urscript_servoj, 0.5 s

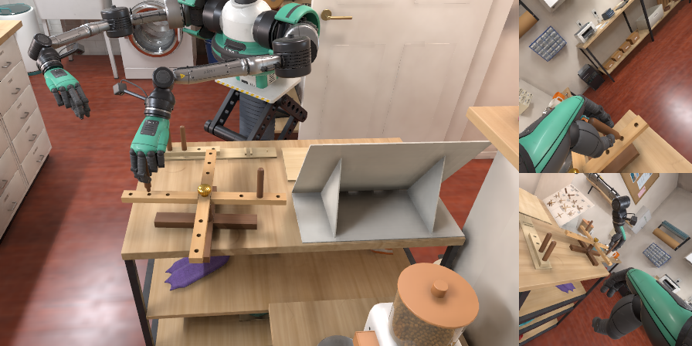R joints 92 38 -78 57 134 -69 -71, 632 -141 154, 6 34 -94, 17 93 34, 44, tips 15 17 125, 24 77 125, 6 77 125, -10 40 66, -21 39 59. L joints 111 34 -105 70 65 -68 71, 704 237 157, 7 1 -100, -88 -46 -7, 8, tips 15 -35 124, 24 -58 126, 6 -58 125, -10 -41 60, -21 -40 54. Torso joints 231. Base. Camera 1160 911 757, -64 -48 -61, -62 79 3
servoj([1.5975, 0.6635, -1.3668, 0.9904, 2.3363, -1.2028, -1.2313]) # right
rq_move(137) # right
set_thumb([0.015, 0.017, 0.125]) # right
set_index([0.024, 0.077, 0.125]) # right
set_middle([0.006, 0.077, 0.125]) # right
set_ring([-0.010, 0.040, 0.066]) # right
set_little([-0.021, 0.039, 0.059]) # right
servoj([1.9398, 0.5926, -1.8411, 1.2227, 1.1380, -1.1879, 1.2398]) # left
rq_move(233) # left
set_thumb([0.015, -0.035, 0.124]) # left
set_index([0.024, -0.058, 0.126]) # left
set_middle([0.006, -0.058, 0.125]) # left
set_ring([-0.010, -0.041, 0.060]) # left
set_little([-0.021, -0.040, 0.054]) # left
set_torso([0.231])
set_base([0.000, 0.000, 0.0000])

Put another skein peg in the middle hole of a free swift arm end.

rq_move(138) # right
servoj([1.9255, 0.5932, -1.8435, 1.2270, 1.1255, -1.1782, 1.2532]) # left
rq_move(255) # left
set_thumb([0.016, -0.036, 0.123]) # left
set_index([0.023, -0.056, 0.125]) # left
set_middle([0.006, -0.057, 0.125]) # left
set_ring([-0.010, -0.041, 0.061]) # left
set_little([-0.021, -0.040, 0.055]) # left
